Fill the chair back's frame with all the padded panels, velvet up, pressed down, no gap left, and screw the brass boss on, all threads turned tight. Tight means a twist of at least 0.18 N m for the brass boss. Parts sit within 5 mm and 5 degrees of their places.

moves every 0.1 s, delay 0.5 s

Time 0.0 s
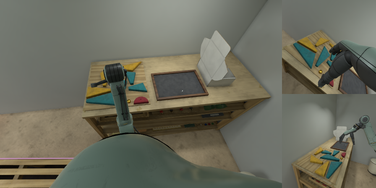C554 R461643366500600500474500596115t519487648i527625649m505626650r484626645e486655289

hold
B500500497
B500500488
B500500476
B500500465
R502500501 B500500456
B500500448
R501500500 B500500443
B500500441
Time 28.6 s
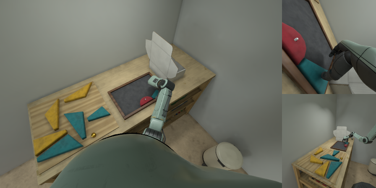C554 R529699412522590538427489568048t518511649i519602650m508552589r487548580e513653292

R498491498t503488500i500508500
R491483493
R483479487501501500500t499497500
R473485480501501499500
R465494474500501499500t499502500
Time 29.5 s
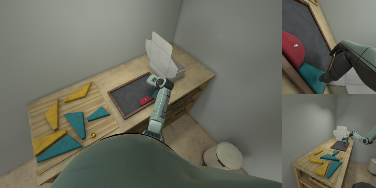C554 R523692407522590538428489569062t520500649i519610650m508552589r487548580e508656286

R453500465500502498500
R453501465500502498500
R453501466500502499500
R453501466500502499500
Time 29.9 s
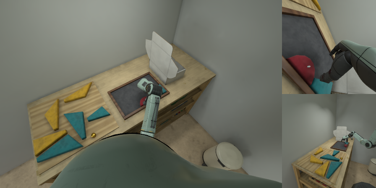C554 R504691393526589537430491571061t520502649i519610650m508552589r487548580e500663269

R454501466500502499500
R455500467500501499500
R456500468500501499500
R456501468499502499500
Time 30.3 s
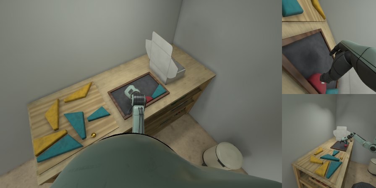C554 R483691378530588537432492573061t520502649i519610650m508552589r487548580e495665254

R457501469499502499500
R457501469500502499500
R457501469500501499500
R457501469499501499500
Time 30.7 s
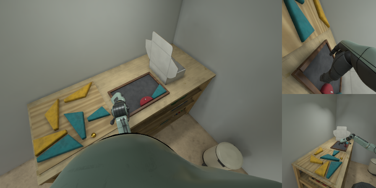C554 R463691363533587537434493575061t520502649i519610650m508552589r487548580e497665244

R456500468499502499500
R454500467500502498500
R453501466499502498500
R452500466499502499500
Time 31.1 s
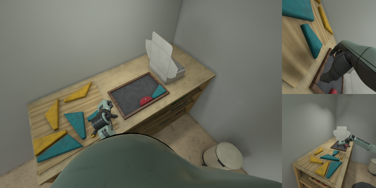C554 R444691349536586536437495577061t520502649i519610650m508552589r487548580e498665244

R452500466499502499500
R452500466499502498500
R452500466499502498500
R453500466499502499500
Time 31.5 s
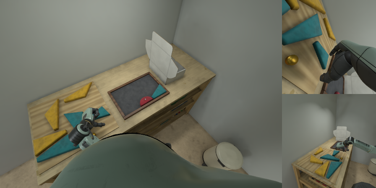C554 R424691334540585535439496579061t520502649i519610650m508552589r487548580e491665249

R453501466499502499500
R454501466500502498500
R457502469
R464507474499501499500
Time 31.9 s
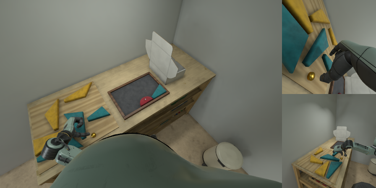C554 R402691319543584534442498581061t520502649i519610650m508552589r487548580e475663252

R474510480
R484510488
R492507494
R497505498500500500500
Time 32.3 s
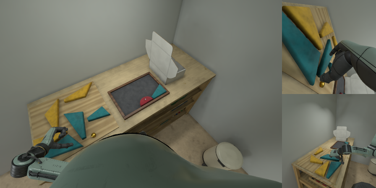C554 R380691302547582533444499583061t520502649i519610650m508552589r487548580e457657250

R498502499
hold
hold
hold
